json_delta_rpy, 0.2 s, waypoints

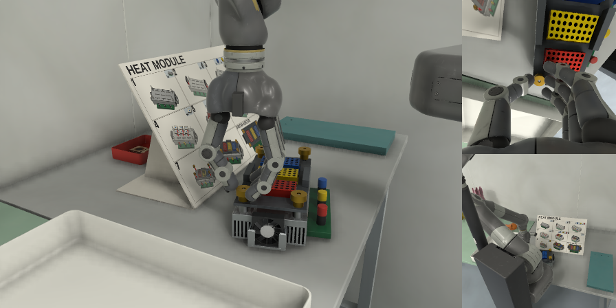R 339 296 103, 0 0 -100, -80 -60 0, 19, tips 0 -21 177, 30 16 177, 0 21 179, -30 17 178. Base. Camera -68 699 361, 69 -63 -35, -68 -73 0

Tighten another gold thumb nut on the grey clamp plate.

{"arm": {"position": {"x": -0.7, "y": 3.7, "z": 0.3}, "rotation": {"roll": 0.0, "pitch": -0.3, "yaw": -21.5}, "grip": 0.03, "thumb": {"thumb_x": 0.0, "thumb_y": 3.9, "thumb_z": -1.0}, "index": {"index_x": 0.0, "index_y": 0.7, "index_z": 1.1}, "middle": {"middle_x": 0.0, "middle_y": -7.7, "middle_z": -2.1}, "ring": {"ring_x": 0.0, "ring_y": 0.2, "ring_z": 0.5}}}
